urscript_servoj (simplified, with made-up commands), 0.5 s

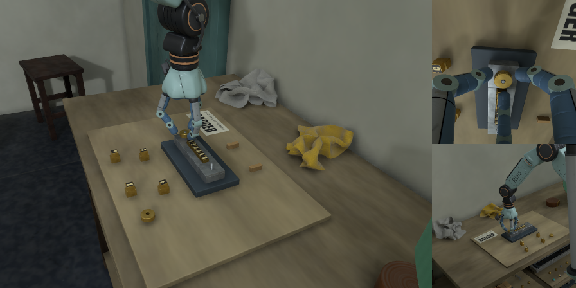R joints -25 36 98 -7 38 46, 453 226 69, 1 0 -100, 96 -27 1, 34, tips 0 -25 147, 21 13 146, -22 13 147. Torso joints 260. Base. Camera 298 -417 449, 29 79 -53, 95 -31 5
servoj([-0.4450, 0.6255, 1.7096, -0.1155, 0.6609, 0.8012])
rq_move(194)
set_thumb([0.000, -0.025, 0.147])
set_index([0.021, 0.013, 0.146])
set_middle([-0.022, 0.013, 0.147])
set_torso([0.260])
set_base([0.000, 0.000, 0.0000])

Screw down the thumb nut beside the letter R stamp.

servoj([-0.4441, 0.6361, 1.7094, -0.1148, 0.6519, 0.2957])
set_middle([-0.023, 0.014, 0.146])
